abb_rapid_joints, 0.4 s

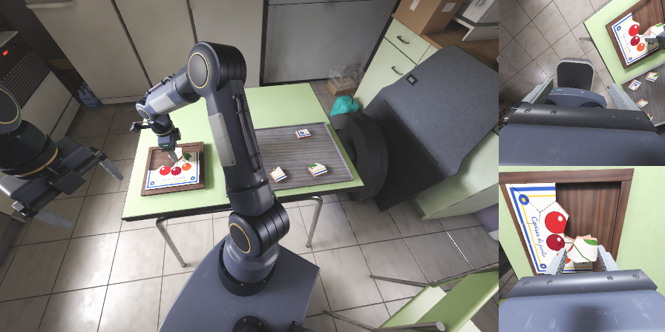R joints 19 36 7 88 -29 56 -39, 505 -343 69, 0 0 -100, 67 -75 0, 59. L joints -48 30 0 77 -13 88 51, 373 -58 318, 0 0 -100, 0 -100 0, 110. Torso joints 443. Base. Head -60 55. Camera 8 -64 686, 28 -49 -82, -87 -49 0
T_ROB_R: MoveAbsJ [19.3,35.6,7.4,87.9,-29.3,55.6,-38.6], vmax, fine, tool0;
T_ROB_R: g_MoveTo 58.9;
T_ROB_L: MoveAbsJ [-48.3,30.0,0.0,77.3,-13.3,88.0,50.5], vmax, fine, tool0;
T_ROB_L: g_MoveTo 110.0;
Set_torso [443.4];
Set_base [0.0,0.0,0.0];
Set_head [-60.3,55.4];

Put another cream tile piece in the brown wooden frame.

T_ROB_R: MoveAbsJ [18.1,40.6,11.0,84.5,-33.1,56.3,-43.2], vmax, fine, tool0;
T_ROB_R: g_MoveTo 48.0;
T_ROB_L: MoveAbsJ [-48.3,30.0,0.0,77.4,-13.3,87.9,50.6], vmax, fine, tool0;
